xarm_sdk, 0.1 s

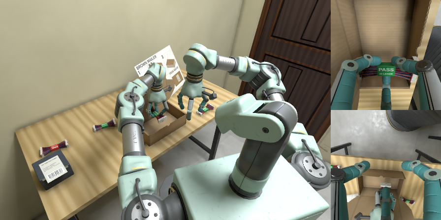R 443 -60 259, 0 0 -100, 0 100 0, 69, tips 0 -43 146, 37 21 147, -37 21 147. L 640 35 116, 0 0 -100, -58 -81 0, 30, tips 0 21 145, 18 -9 144, -25 -13 146. Base. Camera -146 235 773, 75 -23 -62, -29 -96 1
right.set_servo_cartesian([443.2, -60.3, 258.9, 179.8, -0.1, 180.0])
right.set_gripper_position(414)
right.move_thumb(0.0, -42.9, 146.3)
right.move_index(36.7, 21.4, 146.6)
right.move_middle(-36.7, 21.4, 146.6)
left.set_servo_cartesian([640.2, 35.2, 115.7, 179.9, -0.2, -35.7])
left.set_gripper_position(179)
left.move_thumb(0.0, 20.7, 144.8)
left.move_index(17.9, -8.7, 144.0)
left.move_middle(-24.8, -13.3, 146.2)
base.move(0.0, 0.0, 0.0)

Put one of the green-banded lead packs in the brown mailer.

right.set_servo_cartesian([443.1, -60.4, 258.9, 179.9, -0.1, 180.0])
right.set_gripper_position(421)
right.move_thumb(0.0, -42.8, 146.3)
right.move_index(37.5, 22.0, 146.6)
right.move_middle(-37.5, 22.0, 146.6)
left.set_servo_cartesian([639.8, 35.9, 116.3, 179.9, -0.2, -35.7])
left.set_gripper_position(90)
left.move_thumb(0.0, 16.4, 143.2)
left.move_index(12.4, -10.1, 142.3)
left.move_middle(-13.3, -5.7, 141.2)
